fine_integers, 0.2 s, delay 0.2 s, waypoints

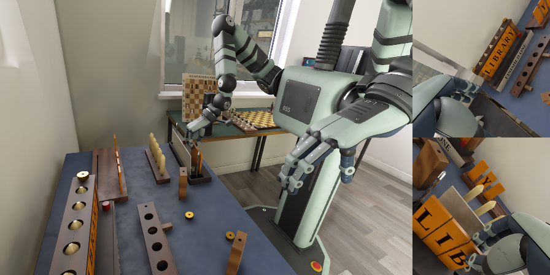R 438 -162 97, 8 -1 -100, 100 -1 8, 4, tips 11 29 104, 20 45 105, 5 45 106, -9 36 47. L 474 356 309, 1 0 -100, -97 26 -1, 81, tips 13 10 103, 18 -89 104, 3 -89 105, -11 -90 102. Base. Camera 729 503 463, -42 -81 -41, -90 42 10
43820,-16171,9747,21901,21660,778,368,1150,2905,10449,2047,4526,10537,457,4540,10572,-854,3639,4676,47405,35634,30929,-19139,24846,-90,8060,1262,1029,10332,1774,-8899,10427,337,-8948,10526,-1055,-9013,10208,0,0,0

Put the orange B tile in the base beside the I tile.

43852,-16213,9679,21854,21804,714,1796,1198,2375,10442,2052,5383,10543,458,5397,10579,-854,3539,5076,47360,35615,30960,-19141,24849,-95,8060,1262,1028,10332,1774,-8899,10427,337,-8948,10526,-1055,-9013,10209,-2,-8,-6
